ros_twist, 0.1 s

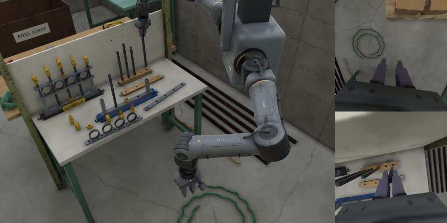R 495 -667 309, 13 -22 -97, -84 -54 0, 12. L 331 474 175, 0 0 -100, 92 38 0, 26. Base. Camera 410 1201 1260, -2 -75 -66, -100 7 -5

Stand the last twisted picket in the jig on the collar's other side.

right_twist: {linear: {x: 0.080, y: 0.152, z: 0.086}, angular: {x: 0.00, y: 0.00, z: 0.00}}
right_gripper: {position: 0.000}
left_twist: {linear: {x: 0.000, y: 0.000, z: 0.000}, angular: {x: 0.00, y: 0.00, z: 0.00}}
left_gripper: {position: 0.026}
cmd_vel: {linear: {x: 0.000, y: 0.000}, angular: {z: 0.00}}
